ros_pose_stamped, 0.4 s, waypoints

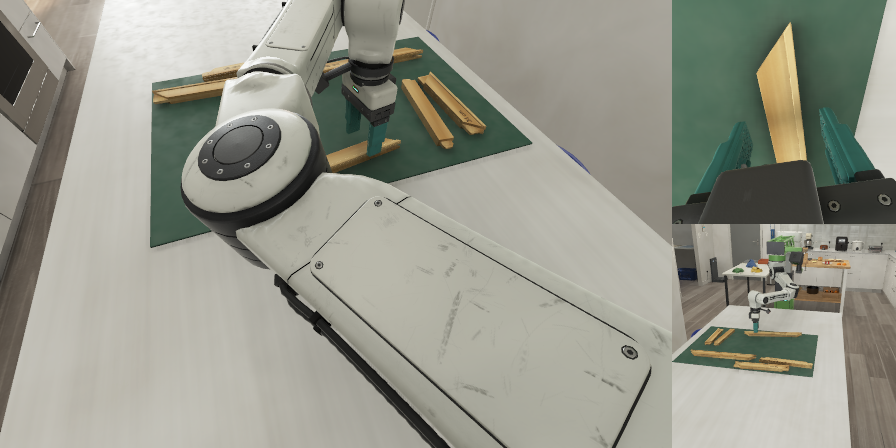R 916 -35 53, 0 0 -100, -99 -17 0, 66. Base. Camera 508 171 428, 52 -19 -83, -34 -94 0
pose: {position: {x: 0.9160, y: -0.0352, z: 0.0527}, orientation: {x: -0.765, y: 0.644, z: -0.001, w: 0.000}}
gripper: {position: 0.0655}
base: {forward: 0.0000, left: 0.0000, turn_left: 0.000}

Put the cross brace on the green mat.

pose: {position: {x: 0.9288, y: -0.1097, z: 0.0679}, orientation: {x: -0.901, y: 0.434, z: -0.001, w: 0.000}}
base: {forward: 0.0000, left: -0.0002, turn_left: 0.000}
